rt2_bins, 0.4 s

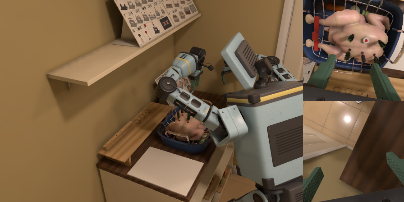R 593 -204 225, -27 -10 -96, 21 96 -16, 110. L 408 214 365, 3 5 -100, -61 79 2, 60. Base. Camera -855 937 1097, 82 -29 -49, -36 -93 -7

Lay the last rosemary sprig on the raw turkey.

0 128 128 128 128 128 128 0 128 128 133 128 128 128 116 128 128 128
